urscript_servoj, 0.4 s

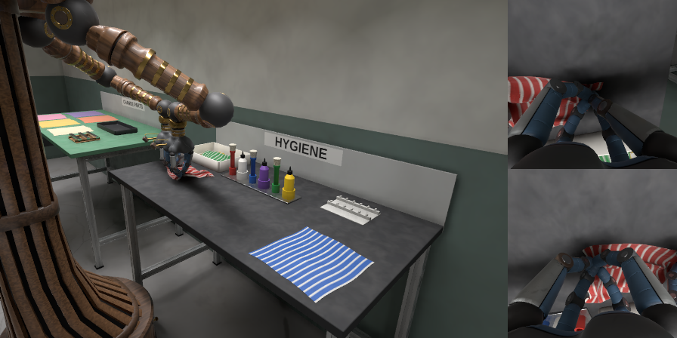R joints 43 60 -113 115 53 -85 52, 484 -70 34, 0 0 -100, 87 49 0, 12, tips 0 -8 176, 15 -1 170, 2 23 173, 2 4 175. L joints 42 68 -117 110 58 -75 17, 539 118 21, 2 1 -100, -49 87 0, 0, tips 0 -2 178, 14 -1 168, 1 -15 169, -11 -6 182. Torso joints 463. Base. Camera -206 -1243 529, 66 67 -33, 72 -70 2
servoj([0.7429, 1.0460, -1.9770, 2.0154, 0.9243, -1.4760, 0.9037]) # right
rq_move(240) # right
set_thumb([0.000, -0.008, 0.176]) # right
set_index([0.015, -0.001, 0.170]) # right
set_middle([0.002, 0.023, 0.173]) # right
set_ring([0.002, 0.004, 0.175]) # right
servoj([0.7400, 1.1864, -2.0361, 1.9146, 1.0090, -1.3064, 0.2919]) # left
rq_move(255) # left
set_thumb([0.000, -0.002, 0.178]) # left
set_index([0.014, -0.001, 0.168]) # left
set_middle([0.001, -0.015, 0.169]) # left
set_ring([-0.011, -0.006, 0.182]) # left
set_torso([0.463])
set_base([0.000, 0.000, 0.0000])

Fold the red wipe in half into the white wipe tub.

servoj([0.7377, 1.0454, -1.9725, 2.0117, 0.9266, -1.4778, 0.9035]) # right
rq_move(255) # right
set_thumb([0.000, 0.016, 0.158]) # right
set_index([-0.005, 0.000, 0.156]) # right
set_middle([0.000, -0.006, 0.154]) # right
set_ring([0.036, 0.000, 0.144]) # right
servoj([0.7401, 1.1777, -2.0389, 1.9021, 1.0195, -1.2934, 0.2770]) # left
set_thumb([0.000, -0.032, 0.156]) # left
set_index([-0.004, 0.000, 0.157]) # left
set_middle([0.000, 0.005, 0.156]) # left
set_ring([0.043, 0.000, 0.142]) # left
set_base([0.000, 0.000, -0.0005])
